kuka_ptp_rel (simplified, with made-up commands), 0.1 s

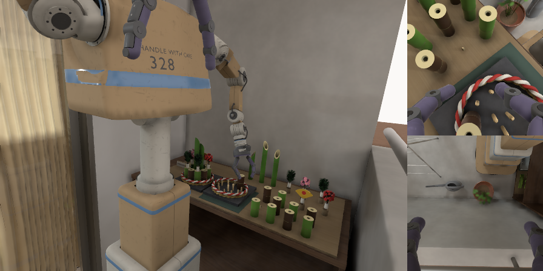R joints 141 34 -110 113 -84 42 75, 324 -249 595, 0 0 -100, 0 100 0, 126, tips 0 -74 146, 0 74 147. L joints -35 75 -48 91 15 5 135, 126 475 129, 39 -25 -89, -57 -82 -2, 52, tips 0 35 146, 0 -34 146. Torso joints 736. Base. Camera 533 -480 560, -56 80 -23, 81 59 5

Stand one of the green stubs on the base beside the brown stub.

L: PTP_REL {A1 3.23, A2 -1.99, A3 0.61, A4 0.92, A5 -3.87, A6 -2.50, A7 -0.41}
L: GRIP(52.1)
